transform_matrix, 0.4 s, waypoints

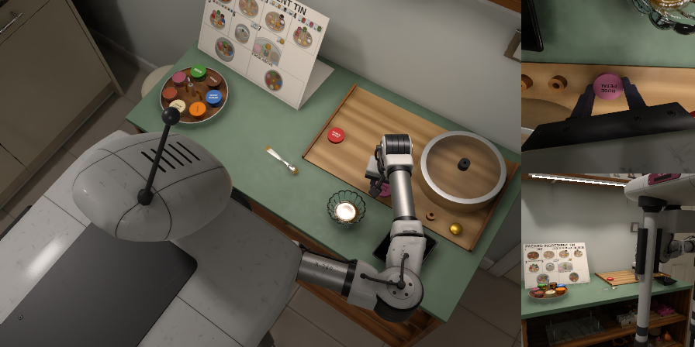R 649 -182 21, 0 0 -100, -28 96 0, 49. Base. Camera 45 -337 1312, 31 32 -89, 58 -81 -9
matrix: -0.961 -0.276 -0.001 0.649 -0.276 0.961 -0.004 -0.182 0.002 -0.004 -1.000 0.021; gripper: 0.049
base: 0.000 0.000 0.000

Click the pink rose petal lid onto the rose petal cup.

matrix: -0.961 -0.276 0.000 0.654 -0.276 0.961 -0.004 -0.165 0.001 -0.004 -1.000 0.076; gripper: 0.037
